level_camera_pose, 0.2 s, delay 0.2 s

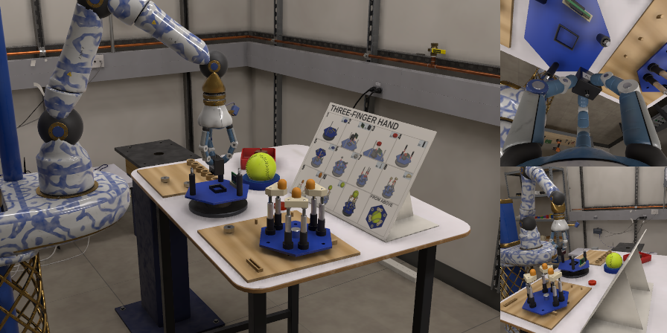R -97 480 1546, -1 100 -1, 44 0 -90, 26, tips 0 -19 145, 19 10 145, -20 10 146. Base. Camera 650, 0 31 95, 100 1 0
R476620637499600499544500410026t500500500i500500500m500500500 B500500500

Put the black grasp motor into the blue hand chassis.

R475619654499600500544500410011t500512494i481492491m518491490
